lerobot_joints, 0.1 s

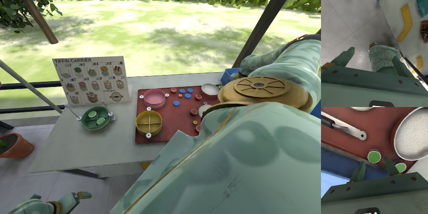R joints 74 105 -121 57 147 -62 -130, 84 -775 873, -1 0 -100, 99 -12 -1, 54. L joints 2 5 -8 112 56 -136 61, 343 218 769, 0 0 -100, 0 -100 0, 110. Torso joints 354. Base. Head -50 52. Camera 109 -58 1384, 40 -47 -78, -76 -65 0
{"right_j1.pos": 73.7, "right_j2.pos": 104.9, "right_j3.pos": -121.0, "right_j4.pos": 56.8, "right_j5.pos": 146.8, "right_j6.pos": -61.8, "right_j7.pos": -130.1, "right_grip.pos": 49, "left_j1.pos": 1.6, "left_j2.pos": 4.9, "left_j3.pos": -8.2, "left_j4.pos": 112.2, "left_j5.pos": 55.6, "left_j6.pos": -136.2, "left_j7.pos": 61.1, "left_grip.pos": 100, "t1.pos": 354.3, "forward.pos": 0.0, "left.pos": 0.0, "turn_left.pos": 0.0, "pan.pos": -49.6, "tilt.pos": 51.5}

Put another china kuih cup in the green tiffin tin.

{"right_j1.pos": 76.4, "right_j2.pos": 101.8, "right_j3.pos": -129.1, "right_j4.pos": 54.6, "right_j5.pos": 151.3, "right_j6.pos": -57.8, "right_j7.pos": -134.0, "right_grip.pos": 49, "left_j1.pos": 1.6, "left_j2.pos": 4.9, "left_j3.pos": -8.2, "left_j4.pos": 112.2, "left_j5.pos": 55.6, "left_j6.pos": -136.2, "left_j7.pos": 61.1, "left_grip.pos": 100, "t1.pos": 354.3, "forward.pos": -0.1, "left.pos": -0.1, "turn_left.pos": 0.0, "pan.pos": -49.6, "tilt.pos": 51.5}
